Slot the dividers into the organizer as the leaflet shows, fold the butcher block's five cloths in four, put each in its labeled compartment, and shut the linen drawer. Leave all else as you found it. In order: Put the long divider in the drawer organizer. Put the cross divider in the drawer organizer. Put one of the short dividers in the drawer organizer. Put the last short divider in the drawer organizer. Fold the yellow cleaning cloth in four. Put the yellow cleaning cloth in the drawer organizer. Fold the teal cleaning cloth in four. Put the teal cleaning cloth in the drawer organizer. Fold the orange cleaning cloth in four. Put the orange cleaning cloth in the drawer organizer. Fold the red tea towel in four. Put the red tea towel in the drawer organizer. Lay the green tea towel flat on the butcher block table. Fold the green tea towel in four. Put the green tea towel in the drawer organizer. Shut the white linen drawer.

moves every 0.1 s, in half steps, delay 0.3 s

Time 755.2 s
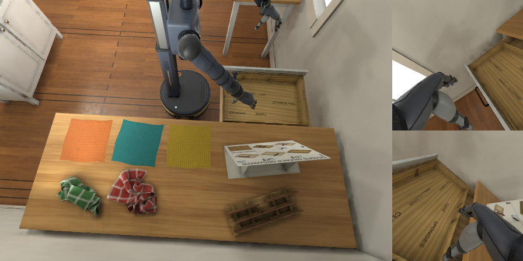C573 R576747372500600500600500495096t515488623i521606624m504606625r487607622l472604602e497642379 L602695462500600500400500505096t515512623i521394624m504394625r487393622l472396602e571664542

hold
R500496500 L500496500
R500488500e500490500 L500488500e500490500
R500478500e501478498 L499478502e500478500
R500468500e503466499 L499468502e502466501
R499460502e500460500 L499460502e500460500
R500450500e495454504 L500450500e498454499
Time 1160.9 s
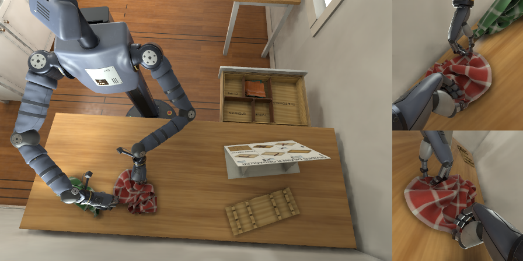C573 R392760237502600499596498471008t516538622i521561624m504563624r488561622l473563609e319689299 L426759266499600498522502597012t515467625i521440626m504440626r488441622l472438609e492723344

Rt499502500i500498500m500498500r500498500l500499500 Lt500494499i500507498m500506499r500506500l501505500
Rl500498500 Lt500492499m500506499l501505500
Rt500502500i500498500 Lt500494498i500504499m500502499r500503499l500506500
Rt500503499i500498500m500498500r500498500l500498500 Lt501489497i499506498m500502499l500504500
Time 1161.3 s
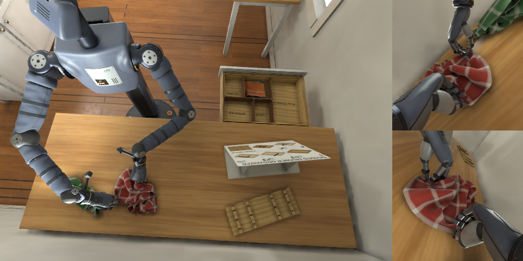C573 R392760237502600499596498471006t517540622i521560624m504562624r488560622l473562609e319689299 L426759266499600498522502597001t515463625i521447626m504447626r488448622l472444609e492723344

Lt501485495i499509497m501504498
Ri500498499m500498500l500498500 Lt501484495
Rt500502500r500499500
hold
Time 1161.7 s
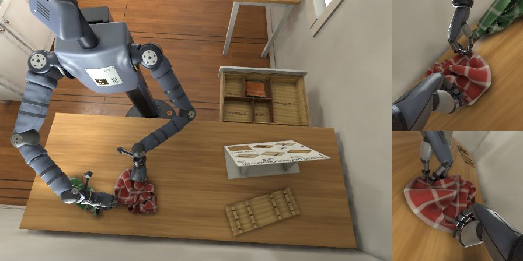C573 R392760237502600499596498471003t516541622i521558624m504560624r488558622l473560609e319689299 L426759266499600498522502597000t515462625i522449626m504449626r488453621l472451609e492723344

Li498509497
Rt500503499i500498500m500498500r500499500
hold
Ri500497500l499499500
Rt500504499r500499500
Rm500498499
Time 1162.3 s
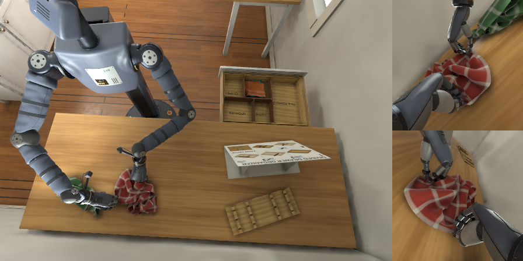C573 R392760237502600499596498471001t516542622i521558624m504558625r488555622l473558609e319689299 L426759266499600498522502597000t514462625i521449626m504450626r488453621l473451609e492723344

R499504497i500497499r500499500l500499500
Rr500499500
Rm500498500
Rl500499500
hold
Rt500505498i499496499m500498499
R500498500500502500500t501509497i499494498m500497499 L500502500t502480493i499512496m500506497
R499488502500504500500t501511496i499493498m500496499 L502496501t503479492i499513495
R498476503500508500500r500499500 L502488501
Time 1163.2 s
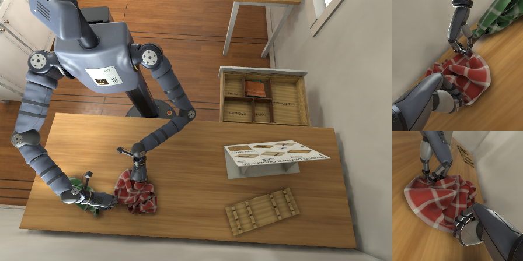C573 R392760237502600499596498471000t516542622i521557625m504557625r488554622l472556609e319689299 L426759266499600498522502597000t514462625i521449626m504450626r488453621l473451609e492723344

R497468505500510500500t501511496l500499500e479466498 L502480501
R496462509500512500500i500492497m501496498e478462497 L502472501
R495458511500516500500t501511496r500499500 L503468502e509484489
R494456516500518500500l500499500 L503466502
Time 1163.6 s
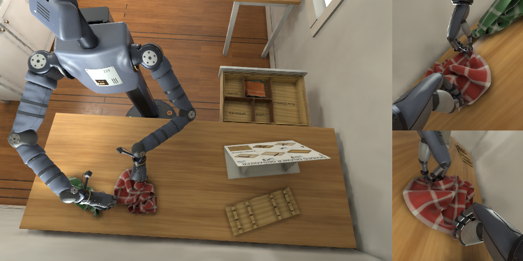C573 R392757237502600499595498468000t516542622i520557625m504557625r488554622l472555609e317687299 L426758266499600499522502597000t514462625i521449626m504450626r488453621l473451609e492722344

R492456519500520500500 L505462503500498500500
R490460522500522500500 L508458506498496499500
R489462527499522497500 L512456508497496501500
R489464531499524497500 L513458509497494501500
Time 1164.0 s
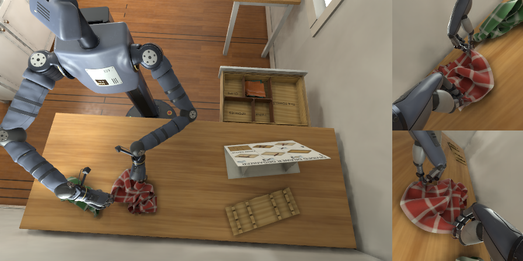C573 R391749239502600499590498457000t516542623i521557625m505557625r488552622l472554609e312679300 L427752267500600498522502597000t514461625i521449626m504451626r488453621l473451609e494720342

R489466531499524497500 L515458510497492501500
R489466531499524497500 L515458510497492501500
R489466531498524499500e477472513 L517460511498492499500
R489466531498524499500e476476515 L518460512498492499500
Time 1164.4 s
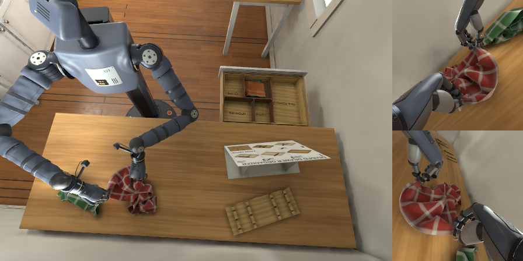C573 R389741244503600498582496443000t516543623i521557625m505557625r488552622l472554609e304670302 L429743268499600497519503598000t514461625i521449626m504451626r488453621l473451609e496717341

R490466529499524497500e478480514 L518458512497492501500
R490466529499524497500 L515458513497492501500
R492464530498524499500 L515460513497492501500
R493462532498524499500 L517460514497490501500
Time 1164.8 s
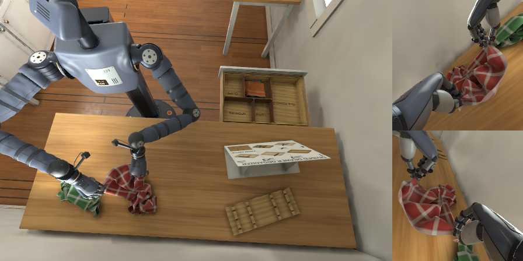C573 R386733251504600495571494430000t516543623i521557625m505557625r488552622l472554609e298664305 L433734270500600495513505599000t514461625i521449626m504451626r488453621l473451609e498715341

R495462533498524499500 L518460517497492501500
R498462535498524499500 L517460518497492501500
R499462533497524498500 L517462518497492501500e513480499
R499462533497524498500 L517462518497492498500
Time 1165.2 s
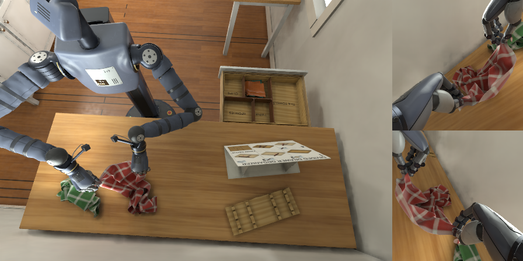C573 R384726257504600493557492418000t516543623i521557625m505557625r488552622l472554609e294661308 L436726273499600492506508599000t514461625i521449626m504451626r488453621l473451609e500713341

R499462533498524499500 L518462517497494498500
R498466532497522501500 L516466516497494501500
R498468528497518501500 L514470514497494501500
R500472524498516499500 L511472512497494501500
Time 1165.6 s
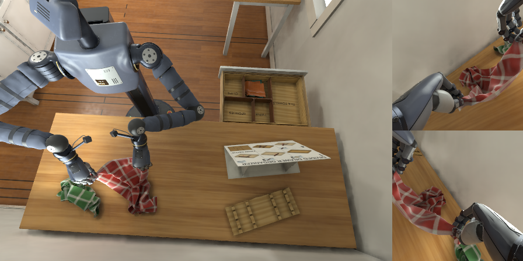C573 R384717264505599490541489409000t516543623i521557625m505557625r488552622l472554609e293659309 L440717277500599489501511599000t514461625i521449626m504451626r488453621l473451609e503709340

R500476522500514500500 L509476511
R500480517500512500500 L508480510498496499500
R500484514500510500500 L507484507
R499490509499506502500 L504488505
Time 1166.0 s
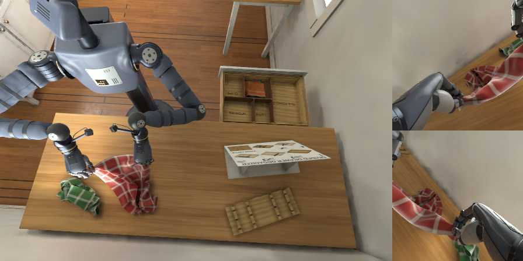C573 R384710271504599487526487404000t516543623i521557625m505557625r488552622l472554609e295655309 L443710280500599487496513599000t514461625i521449626m504451626r488453621l473451609e505707340

R499496504
hold
L500500500
hold
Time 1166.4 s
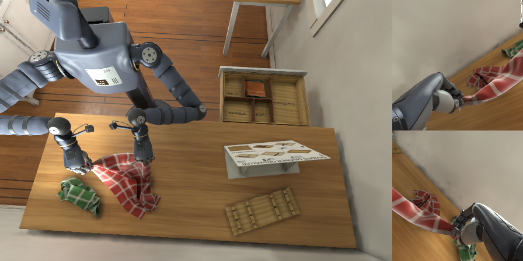C573 R383707273502599486520486403000t516543623i521557625m505557625r488552622l472554609e296653308 L444707281501599486494514599000t514461625i521449626m504451626r488453621l473451609e505705340

hold
hold
R502498501
hold
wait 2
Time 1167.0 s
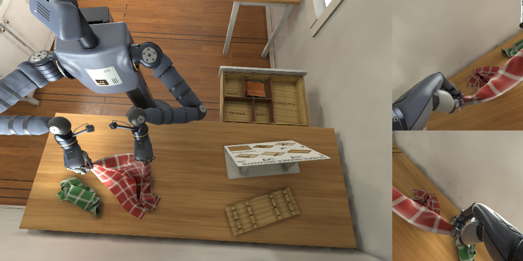C573 R383707273502599487520486403000t516543623i521557625m505557625r488552622l472554609e296653308 L444707281501599486495514599000t514461625i521449626m504451626r488453621l473451609e505705340

R499492494497502498500 L504494493496498499500
R500486486492502497500 L511486488491498499500
R501478477485500497500e498490503 L516478480486500500500
R500472471483500496500 L522472474483500500500
R500468468482500495500 L525470471481500499500
R500470468481500497500 L525468471481500499500
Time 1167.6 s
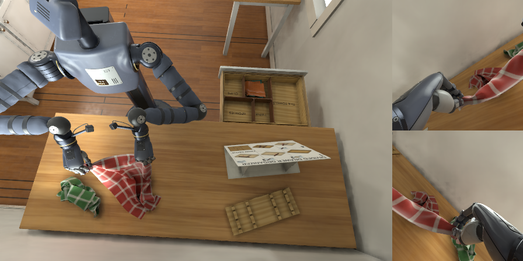C573 R384705272503599484519484403000t516543623i521557625m505557625r488552622l472554609e296653308 L445705280501599483494517598000t514461625i521449626m504451626r488453621l473451609e506705340

R499476473485500497500 L518474476484500499500
R499482480489500498500 L514484483489500498500
L508492491494500498500
R499498497
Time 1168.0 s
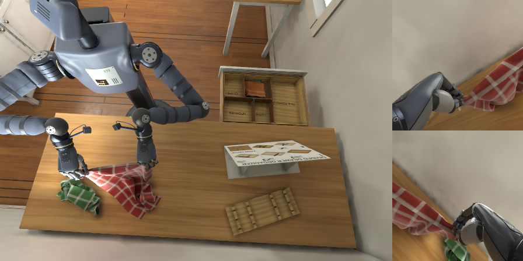C573 R384699265506596471519470406000t516543623i521557625m505556625r488552622l472554609e295652309 L450699274502596471494529595000t514461625i521449626m504451626r488453621l473451609e509703342

hold
hold
hold
hold
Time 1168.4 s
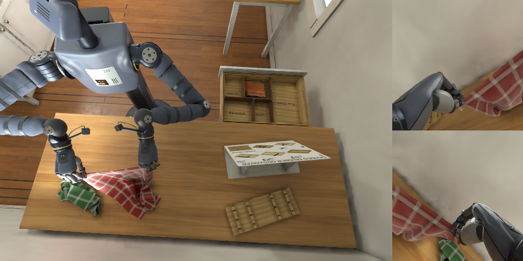C573 R384696262507594467519466408000t516542623i521557625m505556625r488552622l472554609e295652309 L452697271502594466495534594000t514461625i521449626m504451626r488453621l473451609e510703343

R499498502 L502498501
R499492502e500488500 L502492501e503488499
R499480502e500478500 L500480500e502478501
R497470501e500468500 L500468500e502468501
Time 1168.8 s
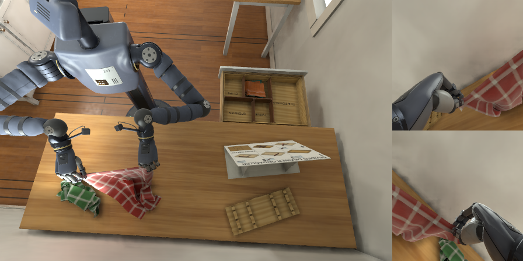C573 R384697262507594467519466408000t516542623i521557625m505556625r488552622l472554609e295652309 L452697271502594466495535594000t514461625i521449626m504451626r488453621l473451609e510703343

R497460501e499460502 L501460503e500460500
R499450502e499454502 L501452503e499454497
R499444502e499450502 L502446501e499450494
R500450500e499454502 L502450501e499454497
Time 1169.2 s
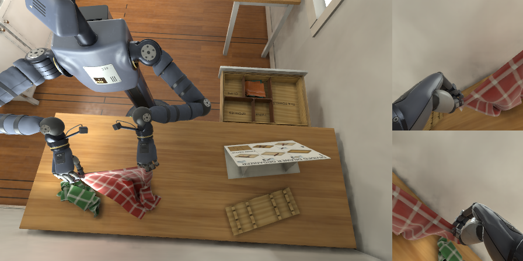C573 R384692262507594467519466408000t516542623i521557625m505556625r488552622l472554609e295648309 L452691271502594466495535594000t514461625i521449626m504451626r488453621l473451609e510699343

R498456499e500458500 L502456501e500458500
R497460501e500458500 L500458500e500458500
R497458501e500456500 L500458500e500456500
R499456502e500456500 L502458501e502456501
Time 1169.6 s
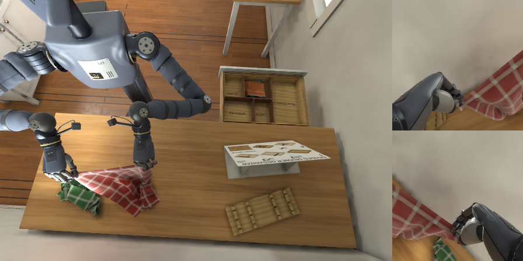C573 R384681262507594467519466408000t516542623i521557625m505556625r488552622l472554609e295638309 L452680271502594466495535594000t514461625i521449626m504451626r488453621l473451609e510689342

R500458500e500458500 L502460501e502458501
R500460500e500460500 L502460501e500460500
R500462500e500462500 L502460501e500460500
R499460502e500460500 L502460501e500460500
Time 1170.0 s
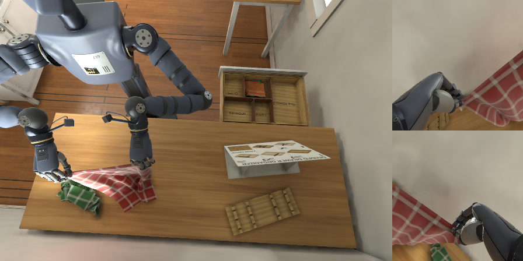C573 R384671262507594467519466408000t516542623i521557625m505556625r488552622l472554609e295629309 L452671271502594466495534594000t514461625i521449626m504451626r488453621l473451609e510679342

R499460502e500460500 L501460503e500460500
R497460501e500460500 L501460503e500460500
R499462502e500462500 L500462500e501460503
R499458502e500458500 L500458500e500458500
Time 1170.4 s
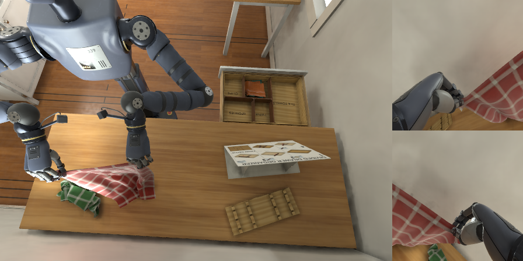C573 R384663262507594467519466408000t516542623i521557625m505556625r488552622l472554609e295620309 L452663271502594466495534594000t514461625i521449626m504451626r488453621l473451609e510671342

R500458500e500458500 L502460501e500458500
R498460499e500460500 L502462501e502460501
R499466502e500464500 L502468501e502464504
R499476502e498470499 L502476501e502470508
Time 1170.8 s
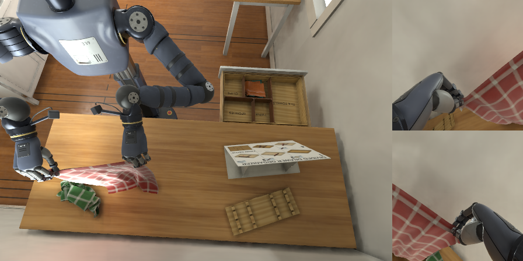C573 R384653262507594467519466408000t516542623i521557625m505556625r488552622l472554609e295609309 L452653271502594466495534594000t514461625i521449626m504451626r488453621l473451609e510660342

Re501484498 L502488501e501484506
R498498499 Le501494503
hold
R498498499 L500500500
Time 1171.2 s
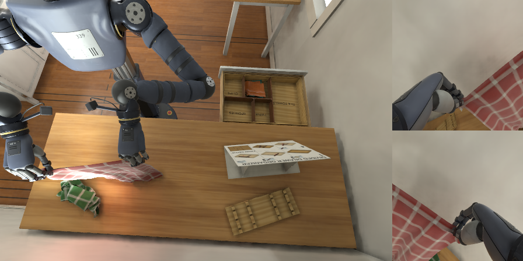C573 R384648262507594466519466408000t516542623i521557625m505556625r488552622l472554609e295603309 L452648271502594465494535594000t514461625i521449626m504451626r488453621l473451609e510654343

hold
hold
hold
hold
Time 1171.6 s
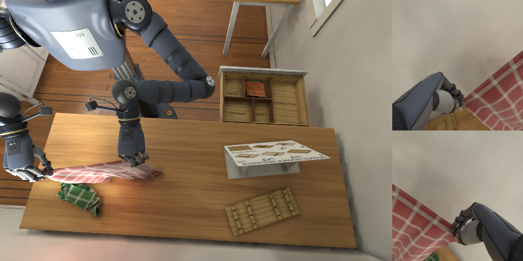C573 R384648262507594467519466408000t516542623i521557625m505556625r488552622l472554609e295603309 L452648271502594466494534594000t514461625i521449626m504451626r488453621l473451609e510654343

hold
hold
hold
hold
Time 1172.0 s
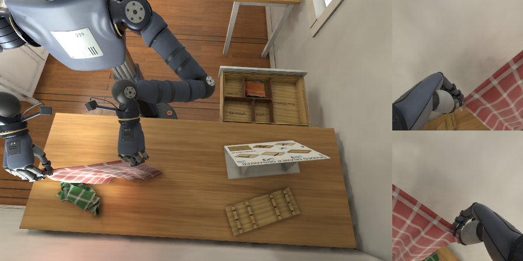C573 R384648262507594467519466408000t516542623i521557625m505556625r488552622l472554609e295603309 L452648271502594466494534594000t514461625i521449626m504451626r488453621l473451609e510654343

hold
hold
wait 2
B496500499
B488500496
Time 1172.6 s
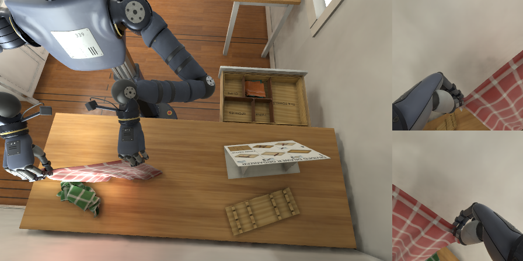C573 R384648262507594467519466408000t516542623i521557625m505556625r488552622l472554609e295603309 L452648271502594466494534594000t514461625i521449626m504451626r488453621l473451609e510654343

B477500493
B466500489
B456501486
B448501483
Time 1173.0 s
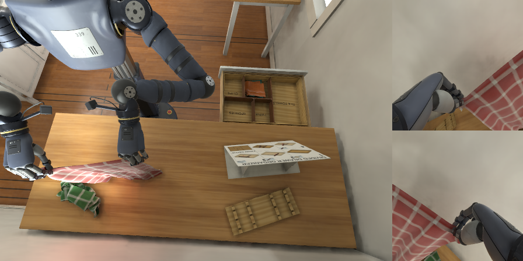C573 R383648264507594467518466408000t516542623i521557625m505556625r488552622l472554609e294603312 L451649272502594466495534594000t514461625i521449626m504451626r488453621l473451609e510654345

B441501482
B436501481
R499500502 B434501479
B433501479
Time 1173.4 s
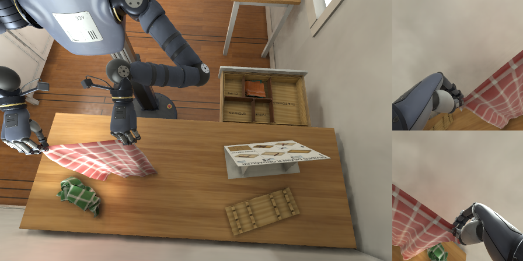C573 R374648285505594466514466407000t516542623i521557625m505556625r488552622l472554609e289603333 L443648291501594466499534594000t514461625i521449626m504451626r488453621l473451609e505654358

B433501479
B436501480
B441501481
R502500497 B447501483
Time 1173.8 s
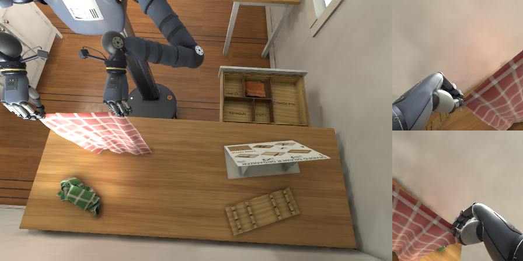C573 R363648319503594466508466406000t517542623i521557625m505556625r488552622l472554609e281603376 L432648320498594466506534594000t514461625i521449626m504451626r488453621l473451609e499654385

R502502494 B455501486
B465501490
B476500494
B487500498
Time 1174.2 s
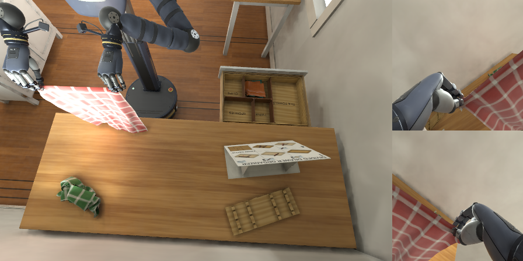C573 R357647342502594466503466406000t516542623i521557625m505556625r488552622l472554609e278603399 L426647340497594465510535593000t514461625i521449626m504451626r488453621l473451609e496654398

hold
hold
hold
hold
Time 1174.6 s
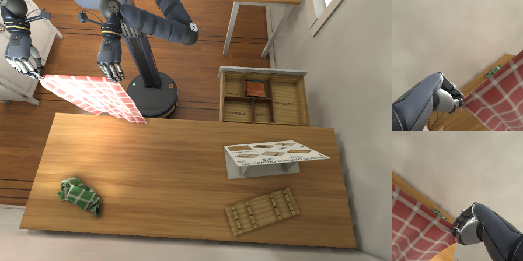C573 R356647352501594466502465406000t516542623i521557625m505556625r488552622l472554609e277603413 L424647348496594465512535593000t514461625i521449626m504451626r488453621l473451609e494654407

hold
hold
hold
hold
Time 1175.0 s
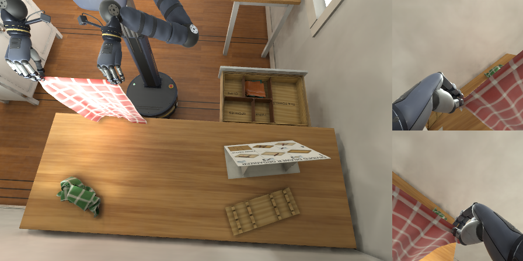C573 R356648350501594466502466406000t516542623i521557625m505556625r488552622l472554609e277603413 L424648347496594466512534593000t514461625i521449626m504451626r488453621l473451609e494654407

hold
hold
hold
hold
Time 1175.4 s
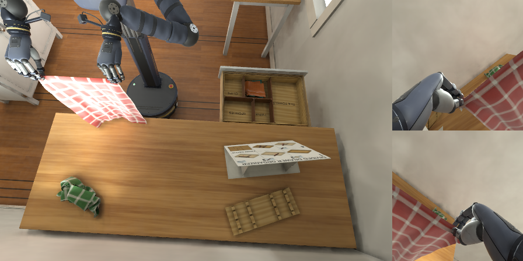C573 R356648351501594466502466406000t516542623i521557625m505556625r488552622l472554609e277603413 L424648347496594466512534593000t514461625i521449626m504451626r488453621l473451609e494654407

hold
R500500500 L500500500
hold
hold
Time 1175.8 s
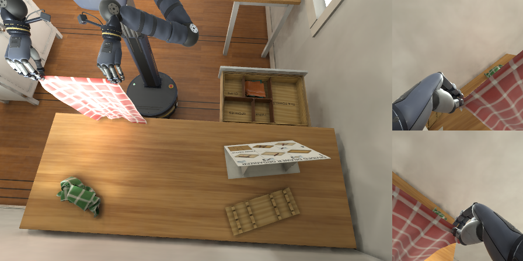C573 R356648351501594466502466406000t516542623i521557625m505556625r488552622l472554609e277603413 L424648347496594466512534593000t514461625i521449626m504451626r488453621l473451609e494654407

hold
hold
hold
hold
